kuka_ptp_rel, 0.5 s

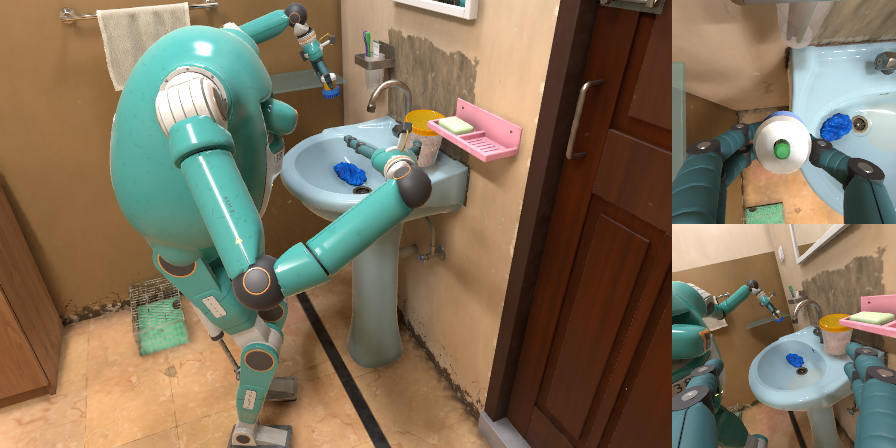R joints 31 42 -4 110 125 -74 41, 387 -102 1023, -13 99 -7, 97 11 -21, 126, tips 0 -75 146, 12 74 147, -12 74 147. L joints -36 61 65 126 82 -87 106, 254 559 973, 39 7 -92, 23 -97 3, 30, tips 0 24 144, 12 -24 146, -12 -23 146. Torso joints 456. Base. Camera 310 -1084 1434, -3 85 -53, 100 1 -4

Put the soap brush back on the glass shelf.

L: PTP_REL {A1 -2.87, A2 1.21, A3 5.52, A4 -12.57, A5 -1.77, A6 -5.66, A7 5.29}
L: GRIP(15.5)
